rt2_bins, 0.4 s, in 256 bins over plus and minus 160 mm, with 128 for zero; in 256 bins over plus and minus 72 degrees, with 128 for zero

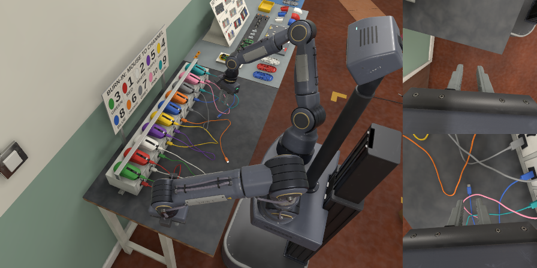R 459 -275 103, 8 21 -97, 94 -34 0, 24. L 372 425 237, 1 -9 -100, -98 -19 0, 26. Base. Camera 147 739 1187, 24 -57 -79, -91 -41 2

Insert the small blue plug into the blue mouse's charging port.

0 125 128 115 128 128 128 200 128 128 128 128 128 128 195 128 128 128
